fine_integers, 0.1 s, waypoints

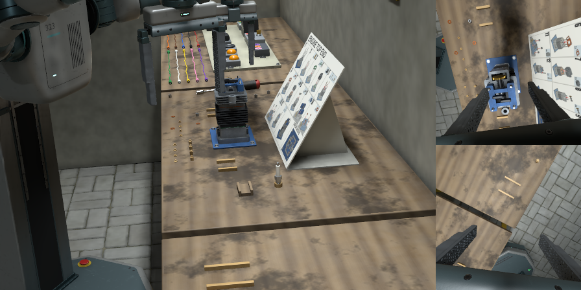R 732 -406 348, 0 1 -100, -64 -77 0, 128. L 524 252 226, 0 0 -100, 86 51 0, 80. Base. Camera 1372 -1529 734, -43 83 -36, 90 44 -6
73179,-40586,34771,-29460,10742,51,12800,52427,25233,22573,-15533,-27280,-53,8020,0,0,0

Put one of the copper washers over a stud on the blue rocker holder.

73169,-40417,34834,-29536,10619,32,12800,52629,38755,20558,-15746,-27171,33,8020,-5,0,0
